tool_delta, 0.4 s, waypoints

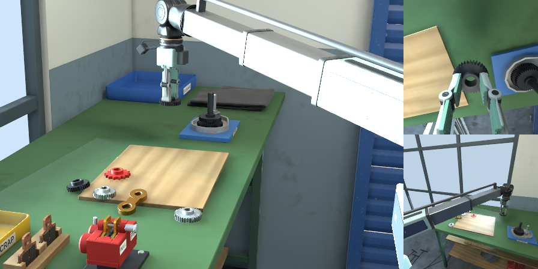R -79 385 1636, -1 100 0, 42 1 91, 28. Base. Camera 1350, 1 29 96, 100 -2 0

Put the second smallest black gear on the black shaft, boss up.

R442652478499499500490 B500500500
